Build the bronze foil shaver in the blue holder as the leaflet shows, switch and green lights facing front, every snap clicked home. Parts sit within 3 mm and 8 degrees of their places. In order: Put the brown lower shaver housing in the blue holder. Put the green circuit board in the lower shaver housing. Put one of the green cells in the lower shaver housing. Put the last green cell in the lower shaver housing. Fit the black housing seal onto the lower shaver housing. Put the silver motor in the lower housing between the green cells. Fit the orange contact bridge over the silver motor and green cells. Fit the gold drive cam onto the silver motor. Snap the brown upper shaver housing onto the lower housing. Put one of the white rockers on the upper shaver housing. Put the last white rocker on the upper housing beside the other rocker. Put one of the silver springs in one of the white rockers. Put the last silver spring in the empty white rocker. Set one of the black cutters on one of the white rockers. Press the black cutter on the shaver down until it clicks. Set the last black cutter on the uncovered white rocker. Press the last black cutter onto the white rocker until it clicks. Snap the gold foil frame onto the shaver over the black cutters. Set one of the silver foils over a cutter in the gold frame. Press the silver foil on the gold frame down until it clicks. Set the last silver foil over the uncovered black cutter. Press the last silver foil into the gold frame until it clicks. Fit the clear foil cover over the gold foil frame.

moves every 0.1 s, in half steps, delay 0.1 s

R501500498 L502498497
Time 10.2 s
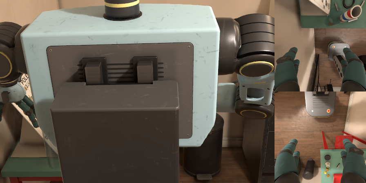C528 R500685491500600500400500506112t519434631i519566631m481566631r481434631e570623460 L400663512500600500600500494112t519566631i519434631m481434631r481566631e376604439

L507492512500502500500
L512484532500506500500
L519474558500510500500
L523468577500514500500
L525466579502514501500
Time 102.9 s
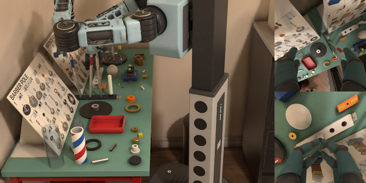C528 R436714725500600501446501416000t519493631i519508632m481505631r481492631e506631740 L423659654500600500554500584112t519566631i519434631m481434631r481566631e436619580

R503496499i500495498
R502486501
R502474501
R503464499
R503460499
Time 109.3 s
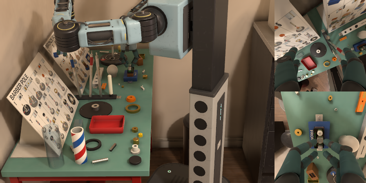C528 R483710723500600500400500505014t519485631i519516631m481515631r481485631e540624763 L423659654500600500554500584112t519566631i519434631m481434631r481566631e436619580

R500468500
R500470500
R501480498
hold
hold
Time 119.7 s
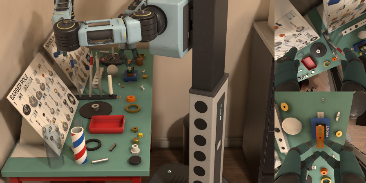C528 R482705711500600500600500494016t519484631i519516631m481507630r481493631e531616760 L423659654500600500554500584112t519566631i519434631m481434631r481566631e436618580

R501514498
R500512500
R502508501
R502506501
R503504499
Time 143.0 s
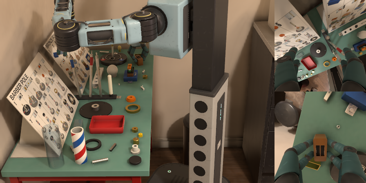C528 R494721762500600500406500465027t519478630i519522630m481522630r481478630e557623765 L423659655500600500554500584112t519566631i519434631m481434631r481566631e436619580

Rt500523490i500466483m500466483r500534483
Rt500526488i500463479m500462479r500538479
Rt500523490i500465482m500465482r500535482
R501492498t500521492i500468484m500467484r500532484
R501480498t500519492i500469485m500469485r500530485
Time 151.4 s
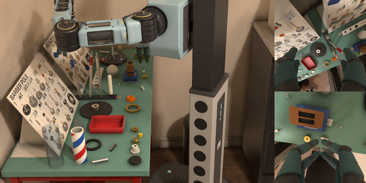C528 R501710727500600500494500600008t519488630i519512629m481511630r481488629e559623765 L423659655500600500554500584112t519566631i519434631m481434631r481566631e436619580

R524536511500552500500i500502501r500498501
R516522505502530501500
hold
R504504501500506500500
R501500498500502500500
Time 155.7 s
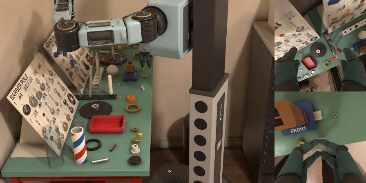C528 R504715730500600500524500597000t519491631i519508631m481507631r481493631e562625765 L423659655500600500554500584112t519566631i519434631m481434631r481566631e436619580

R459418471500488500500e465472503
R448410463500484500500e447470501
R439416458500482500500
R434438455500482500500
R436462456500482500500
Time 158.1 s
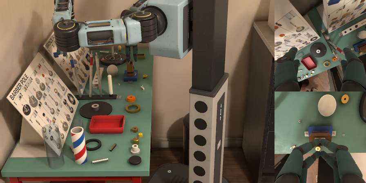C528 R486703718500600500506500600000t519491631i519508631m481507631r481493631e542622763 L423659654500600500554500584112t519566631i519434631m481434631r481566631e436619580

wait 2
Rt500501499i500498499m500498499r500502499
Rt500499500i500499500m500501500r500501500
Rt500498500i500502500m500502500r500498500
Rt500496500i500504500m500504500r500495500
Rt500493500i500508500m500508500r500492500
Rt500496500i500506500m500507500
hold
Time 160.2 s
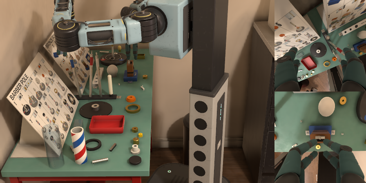C528 R486698718500600500506500600014t519485631i519515631m481516631r481485631e543620764 L423659654500600500554500584112t519566631i519434631m481434631r481566631e436619580

R508490484502492501500
R517482463502484501500
R530480432500470500500e474490495
R541490408500460500500e457496489
R547518399500456500500e443506484
R547548399500456500500
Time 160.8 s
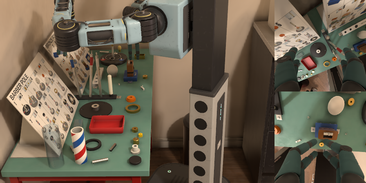C528 R490696710500600501493499600014t519485631i519515631m481516632r481485631e540619763 L423659654500600500554500584112t519566631i519434631m481434631r481566631e436619580

R544572404498458499500
R542582410498460499500
R538580420498466499500
R534570429497470501500
R527554444499476502500
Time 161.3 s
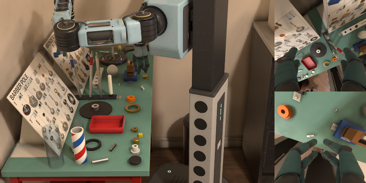C528 R499710690500600501464499593014t519485631i519515631m481516631r481485631e524629755 L423659654500600500554500584112t519566631i519434631m481434631r481566631e436619580

R520538458499482502500
R512522474
hold
hold
hold
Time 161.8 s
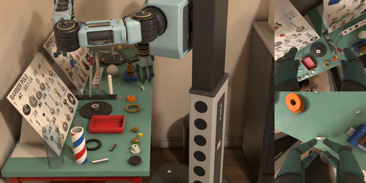C528 R502716683500600501455499589014t519485631i519515631m481516631r481485631e520634752 L423659654500600500554500584112t519566631i519434631m481434631r481566631e436619580

R502500501
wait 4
R502500501
hold
hold
R504514505500504500500
R506526509500508500500
R506536509e506512502
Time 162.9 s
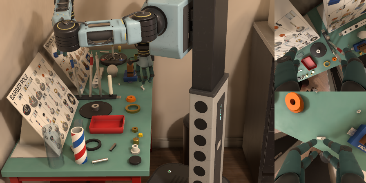C528 R502717684500600500455500590014t519485631i519515631m481516631r481485631e521635752 L423659654500600500554500584112t519566631i519434631m481434631r481566631e436619580

R505534508
R503524502
hold
hold
hold
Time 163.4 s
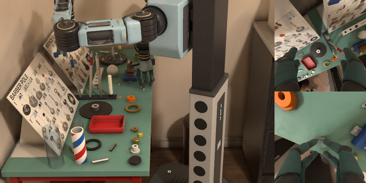C528 R502723685500600500458500591014t519485631i519515631m481516631r481485631e521636752 L423659654500600500554500584112t519566631i519434631m481434631r481566631e436619580

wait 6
Rt500505500i500494500m500494500r500506500
hold
Rt500505500i500494500m500494500r500506500
Rt500505500i500494500m500494500r500506500
Rt500505500i500494500m500494500r500506500
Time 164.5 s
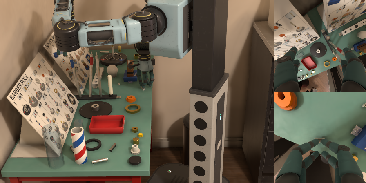C528 R502723685500600500458500591004t519490631i519510632m481510632r481490632e521636752 L423659654500600500554500584112t519566631i519434631m481434631r481566631e436619580

Rt500501499i500498499m500497499r500503499
Rt500502499i500496498m500497498r500503498
hold
Rt500504499i500494498m500496498r500504498
hold
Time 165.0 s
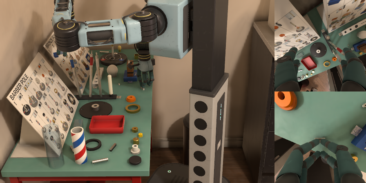C528 R502723685500600500458500591001t519491631i519508632m481507631r481494631e521636752 L423659654500600500554500584112t519566631i519434631m481434631r481566631e436619580

R503494499
R503484499
R503474499
R500468500
R500472500
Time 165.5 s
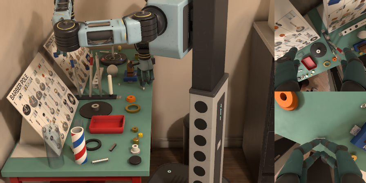C528 R502720685500600500458500591000t519492631i519508632m481507631r481494631e521635752 L423659654500600500554500584112t519566631i519434631m481434631r481566631e436619580

R501480498
hold
R503496499
hold
hold
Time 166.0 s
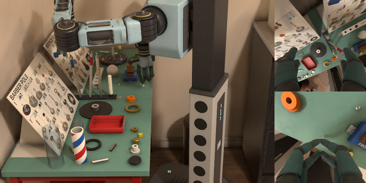C528 R502717685500600500458500591000t519492631i519508632m481507631r481494631e522634753 L423659654500600500554500584112t519566631i519434631m481434631r481566631e436619580

R496484514500508500500
R489466531500514500500
R478438555500524500500e549450539
R475420572500530500500e562440541
R469406585500536500500e575434542
R467404591500538500500e581440536
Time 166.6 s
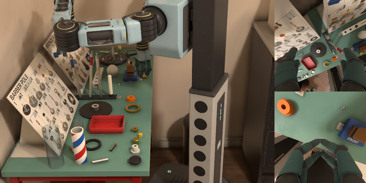C528 R499710692500600500467500595000t519492631i519508632m481507631r481494631e528628757 L423659654500600500554500584112t519566631i519434631m481434631r481566631e436619580

R463414600500542500500e583450530
R463434605500546500500e576466523
R464468598500544500500e559484515
R469500585501536498500e538498508
R480524556501524498500e513508502
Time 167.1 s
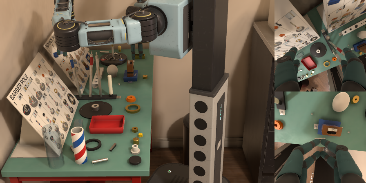C528 R491695713500600499498501600000t519492631i519508632m481507631r481494631e545619764 L423659654500600500554500584112t519566631i519434631m481434631r481566631e436619580

R490534529e500510500
R496526509
hold
R501506498
hold
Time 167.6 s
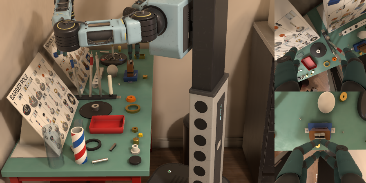C528 R489699718501600500506500600000t519492631i519508632m481507631r481494631e545620764 L423659654500600500554500584112t519566631i519434631m481434631r481566631e436619580

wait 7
R501498498
hold
hold
R502504497
R502510497
R502512497
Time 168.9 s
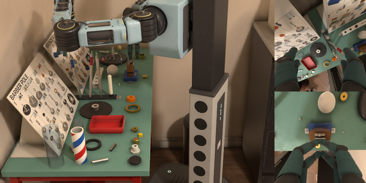C528 R489700718500600500506500600000t519492631i519508632m481507631r481494631e545620764 L423659654500600500554500584112t519566631i519434631m481434631r481566631e436619580

R501512498
R501510498
R501510498
hold
R503504499
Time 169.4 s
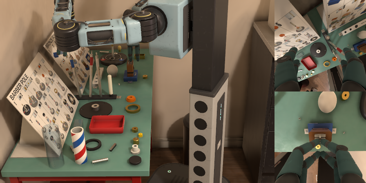C528 R489702718500600500506500600000t519492631i519508632m481507631r481494631e544621764 L423659654500600500554500584112t519566631i519434631m481434631r481566631e436619580

hold
hold
hold
Rt500501500i500497499m500498500r500502500
Rt500501500i500501500m500501500r500501500
Rt500498500i500502500m500502500r500498500
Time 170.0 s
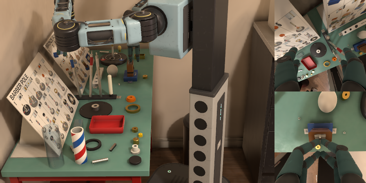C528 R489703718500600500506500600000t519492632i519508632m481507631r481493631e544621764 L423659654500600500554500584112t519566631i519434631m481434631r481566631e436619580

Rt500496500i500504500m500504500r500496500
Rt500492499i500508499m500507499r500492499
Rt500494499i500506499m500506500r500493500
Rt500497500i500503499
hold
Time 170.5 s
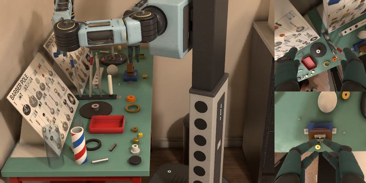C528 R489703718500600500506500600015t519485631i519516631m481514631r481486631e544621764 L423659654500600500554500584112t519566631i519434631m481434631r481566631e436619580

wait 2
R501494498
R501484498
R501476498
R501474498
R501478498
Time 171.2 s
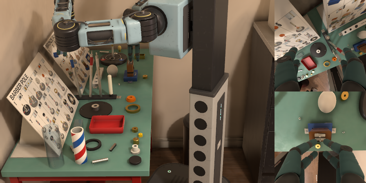C528 R489700718500600500506500600014t519485631i519515631m481515631r481485631e545620764 L423659654500600500554500584112t519566631i519434631m481434631r481566631e436619580

hold
hold
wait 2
R503498499
R503496499
hold
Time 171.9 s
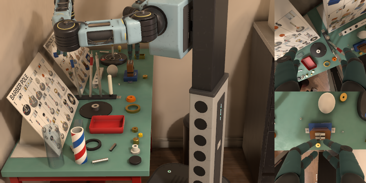C528 R489698718500600500506500600014t519485631i519515631m481515631r481485631e546620764 L423659654500600500554500584112t519566631i519434631m481434631r481566631e436619580

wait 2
Rm500501500r500499500
Rt500493502i500507502m500508502r500492502
R501500498t500476504i500524504m500524504r500476504
Rt500461502i500540502m500540502r500460502
Rt500459497i500543498m500543498r500457498
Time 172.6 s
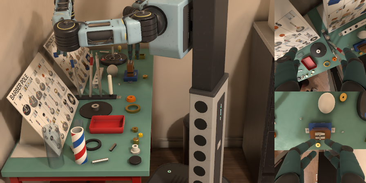C528 R489698718500600500506500600041t519470635i519528634m481528634r481472634e546620764 L423659654500600500554500584112t519566631i519434631m481434631r481566631e436619580

Rt500471496i500532496m500532496r500468496
hold
Ri500507498
Rt500499499
R502498501500498500500t500506500i500495500m500495500r500505500
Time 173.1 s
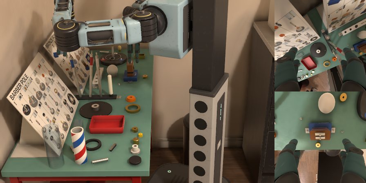C528 R489698718500600500506500600112t519434631i519566631m481566631r481434631e546620764 L423659654500600500554500584112t519566631i519434631m481434631r481566631e436619580

R501496517500482500500t500512500i500489500m500488500r500512500
R501494539500462500500t500511500i500489500
R503496569499434502500t500510499i500490499m500490499r500510499
R505504591499414502500t500510499i500490499m500490499r500510499
R504526603502402501500t500511496i500489498m500489498r500511498e549498506
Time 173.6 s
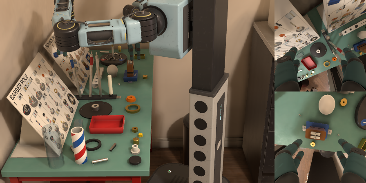C528 R489697724500600499484501599088t519448631i519553631m481553631r481447631e549619764 L423659654500600500554500584112t519566631i519434631m481434631r481566631e436619580

R504550603502402501500t500512489i500488491m500488491r500512491e528502501
R503576590502412501500t500518483i500485486m500485486r500514486e510514499
R503592576502426501500t500515484i500484483m500484483r500516483e494522498
R503594562502440501500t500511488i500487486m500487486r500513486
R503586550502450501500t500508494i500491490m500491490r500510490
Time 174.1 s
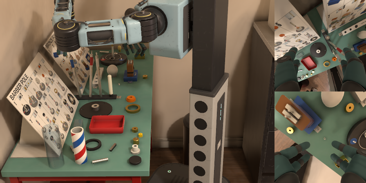C528 R489710743500600499431501572044t519472613i519532617m481531617r481468617e555621765 L423659655500600500554500584112t519566631i519434631m481434631r481566631e436619580

R502566537502462501500t500509497i500492494m500492494r500508494
R502548525502472501500t500504499i500491497m500491497r500509497
R503528514t500505500i500492499m500492499r500508499
Rt500506498i500495497m500495497r500505497
Rt500503500i500497500m500497500r500503500
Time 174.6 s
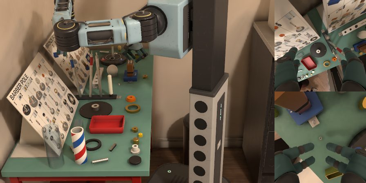C528 R490721750500600500416500555022t519481609i519519609m481519609r481481609e553625765 L423659655500600500554500584112t519566631i519434631m481434631r481566631e436619580

Rt500505497i500491495m500491495r500509495
Rt500500501i500500501m500500501r500500501
Rt500499501i500501501m500501501r500499501
hold
hold
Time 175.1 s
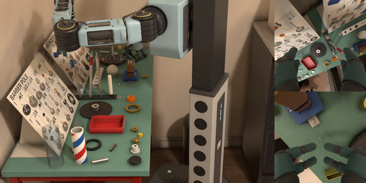C528 R490722750500600500416500555017t519484609i519517608m481516608r481484608e553625765 L423659655500600500554500584112t519566631i519434631m481434631r481566631e436619580

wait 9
R498518499
R498536499
R497548498
R499546497
R499532497
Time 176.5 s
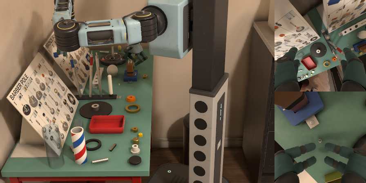C528 R489728750500600500416500555017t519483609i519517609m481517609r481483609e549628764 L423659655500600500554500584112t519566631i519434631m481434631r481566631e436619580

hold
hold
hold
hold
Rt500505500i500495500m500495500r500505500
hold
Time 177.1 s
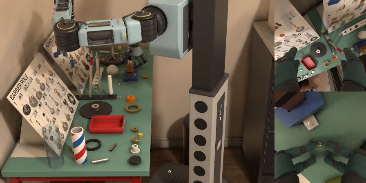C528 R489730750500600500416500555016t519484609i519516609m481516609r481484609e549629764 L423659654500600500554500584112t519566631i519434631m481434631r481566631e436619580

Rt500505500
Rt500505500i500495500m500495500r500505500
Rt500505500i500495500m500495500r500505500
Rt500505500r500505500
Rt500505500i500495500m500495500r500505500
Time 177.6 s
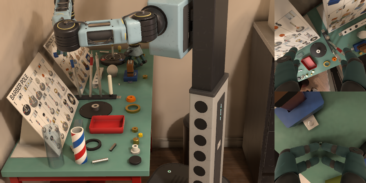C528 R489730750500600500416500555001t519492609i519509609m481509609r481491609e549629764 L423659655500600500554500584112t519566631i519434631m481434631r481566631e436619580

Rt500499500i500501500m500495500r500505500
Rt500501499i500499499m500499499r500501499
Rt500502498i500496497m500498497r500502497
Rt500504498i500495498m500497497r500503497
Ri500495498
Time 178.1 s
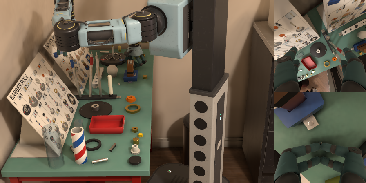C528 R489730749500600500416500555000t519494609i519508608m481507608r481494608e549628764 L423659654500600500554500584112t519566631i519434631m481434631r481566631e436619580

R503496499t500504498i500494497m500496498r500504498
R503488499
R501482498
R501476498
R501478498
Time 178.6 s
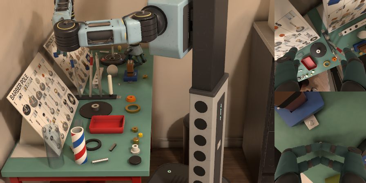C528 R489728750500600500416500555000t519494609i519508609m481506608r481494608e549628764 L423659655500600500554500584112t519566631i519434631m481434631r481566631e436619580

hold
hold
hold
hold
R499482490500508500500
R500460478500518500500
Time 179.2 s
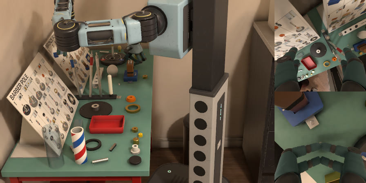C528 R489726749500600500417500555000t519494609i519508609m481506608r481494608e550627764 L423659655500600500554500584112t519566631i519434631m481434631r481566631e436619580

R499432461500534500500e509474504
R499410447500548500500
R497396436500558500500
R495396427500568500500
R495408413499582497500
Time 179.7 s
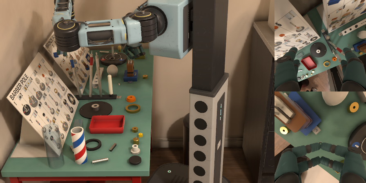C528 R488711741499600500434499575000t519494609i519508609m481506608r481494608e553623765 L423659654500600500554500584112t519566631i519434631m481434631r481566631e436619580

R494424403499592497500
R494440400499594497500e454486497
R494452407500586500500e449488493
R496466426500568500500e454488494
R498476444500550500500
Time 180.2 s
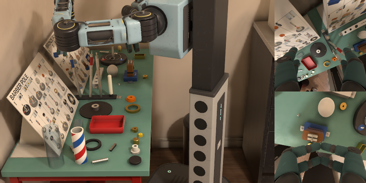C528 R487697722500600501491499600000t519494609i519508609m481506608r481494608e546619764 L423659654500600500554500584112t519566631i519434631m481434631r481566631e436619580

R500486467498530499500
hold
hold
hold
hold
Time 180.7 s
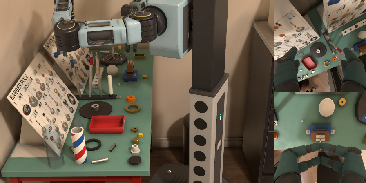C528 R487696718500600500504500600000t519494609i519508609m481506608r481494608e544619764 L423659654500600500554500584112t519566631i519434631m481434631r481566631e436619580

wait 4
R503516499
R501534498
R501546498
R501546498501502503500
R503534499
